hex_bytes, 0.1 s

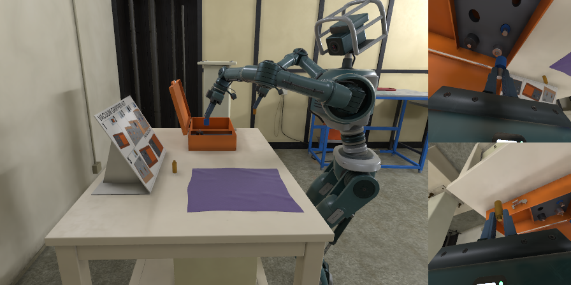R 232 271 1501, -41 91 10, -24 0 -97, 16. L -30 276 1277, -42 91 -6, 16 0 -99, 12. Base. Camera 441, 0 31 95, 100 -1 0

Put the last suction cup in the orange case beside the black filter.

800800800800800800FE88A070A827800800800FF4800800800
